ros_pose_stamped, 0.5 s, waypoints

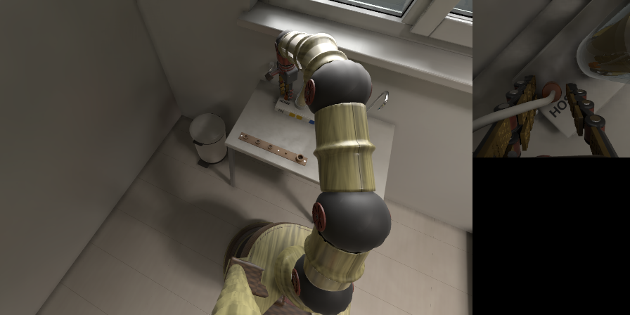R 756 189 788, 16 -20 -97, -76 -65 0, 38. Base. Camera 37 213 1504, 41 13 -90, 31 -95 0
pose: {position: {x: 0.7559, y: 0.1887, z: 0.7879}, orientation: {x: 0.900, y: -0.415, z: 0.116, w: 0.056}}
gripper: {position: 0.0381}
base: {forward: 0.0000, left: 0.0000, turn_left: 0.000}

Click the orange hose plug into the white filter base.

pose: {position: {x: 0.7232, y: 0.2257, z: 0.8087}, orientation: {x: 0.901, y: -0.415, z: 0.115, w: 0.057}}
base: {forward: -0.0001, left: 0.0000, turn_left: 0.000}
